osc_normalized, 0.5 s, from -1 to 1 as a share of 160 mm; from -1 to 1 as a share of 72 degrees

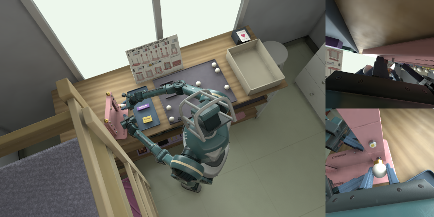R 691 -84 72, 63 32 -71, 45 -89 0, 34. L 653 -30 37, 72 -48 -51, 55 83 0, 0. Base. Camera -21 467 1800, 22 -35 -91, -90 -43 -6

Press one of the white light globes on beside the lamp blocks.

[0.112, 0.046, -0.100, 0.000, 0.000, 0.000, 1.00, 0.000, 0.000, 0.000, 0.000, 0.000, 0.000, 0.99, 0.000, 0.000, 0.000]
